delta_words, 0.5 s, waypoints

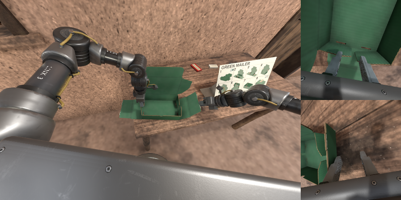R 322 576 370, -49 80 35, 87 46 15, 44. L -55 564 383, 0 100 3, -4 3 -100, 42. Base. Head 8 55. Camera 649, 0 82 58, 100 0 0

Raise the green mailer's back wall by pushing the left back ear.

R down 2 away 2 tipaway 0 L down 15 away 5 tipaway 8 ccw 1 close 9 B500500500 E499500
